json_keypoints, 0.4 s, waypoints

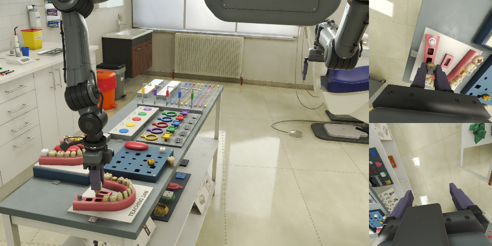R 605 -213 304, 0 0 -100, 0 -100 0, 94. L -126 459 90, 0 0 -100, 98 17 0, 24. Base. Camera -1032 -28 690, 91 22 -37, 24 -97 3
{"right": {"points": [604.8, -212.7, 424.5, 604.7, -155.6, 304.5, 604.7, -269.6, 304.5]}, "left": {"points": [-126.4, 458.7, 209.8, -104.2, 462.8, 89.9, -147.5, 455.2, 89.7]}, "base": [0.0, 0.0, 0.000]}

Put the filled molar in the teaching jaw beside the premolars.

{"right": {"points": [605.2, -212.7, 424.8, 605.2, -155.7, 304.8, 605.2, -269.7, 304.8]}, "left": {"points": [-130.3, 457.7, 201.8, -110.0, 461.5, 81.9, -149.6, 454.3, 81.7]}, "base": [-0.3, 0.3, 0.000]}
